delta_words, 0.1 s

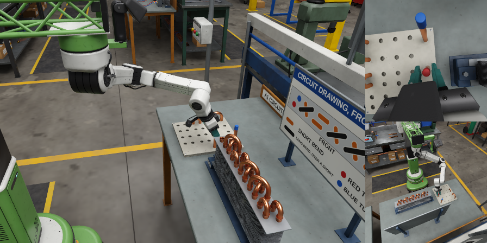R 170 786 1086, 40 91 13, 31 0 -95, 29. Base. Camera 856, 1 55 84, 100 -2 0

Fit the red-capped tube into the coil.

R down 1 near 1 close 29 B500500500
